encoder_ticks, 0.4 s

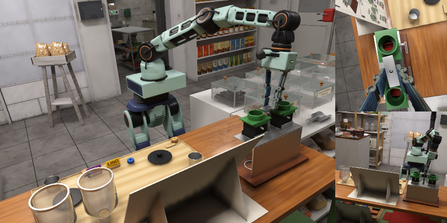R joints -30 63 -45 41 28 85 90, 685 133 266, 3 -19 -98, -100 -7 -1, 27. Torso joints 438. Base. Camera 1256 -618 647, -80 45 -41, 52 85 -8
1703,2761,1540,2511,2366,3020,3070,27,438,0,0,2048

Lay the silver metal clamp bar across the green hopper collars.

1711,2771,1544,2501,2367,3024,3070,0,438,0,0,2048
